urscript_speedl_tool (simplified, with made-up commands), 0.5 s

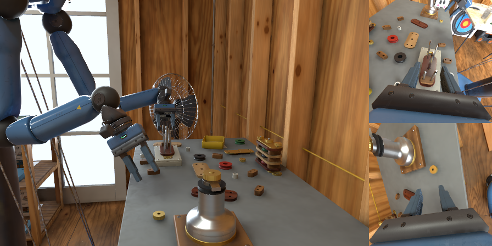R -101 269 675, 50 83 -24, -86 50 -9, 42. L -79 246 1141, 11 56 -82, -99 0 -13, 52. Base. Camera 1227, 0 20 98, 100 0 0

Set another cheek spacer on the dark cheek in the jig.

right: speedl(in_tool([-0.140, -0.002, -0.012, 0.46, 0.02, -1.06]), a=5)
right: rq_move(142)
left: speedl(in_tool([-0.056, -0.020, -0.103, 0.60, -0.08, -0.55]), a=5)
left: rq_move(43)
set_base([0.000, 0.000, 0.000])
